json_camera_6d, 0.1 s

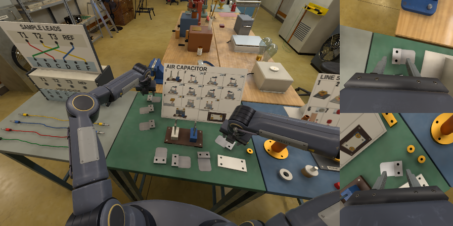R 283 121 654, 22 46 86, 76 47 -45, 54. L -134 -121 889, 1 33 94, 100 2 -1, 54. Base. Camera 630, 0 -68 -73
{"right": {"position": [0.283, 0.121, 0.654], "rotation": [0.610, -0.753, 0.247, 0.762, 0.471, -0.445], "gripper": 0.054}, "left": {"position": [-0.134, -0.121, 0.889], "rotation": [0.022, -0.943, 0.331, 1.000, 0.019, -0.013], "gripper": 0.054}, "base": [0.000, 0.000, 0.000]}

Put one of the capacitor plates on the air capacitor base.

{"right": {"position": [0.283, 0.121, 0.654], "rotation": [0.609, -0.753, 0.247, 0.762, 0.470, -0.445], "gripper": 0.054}, "left": {"position": [-0.132, -0.110, 0.907], "rotation": [0.022, -0.943, 0.331, 1.000, 0.019, -0.012], "gripper": 0.054}, "base": [0.000, 0.000, 0.000]}
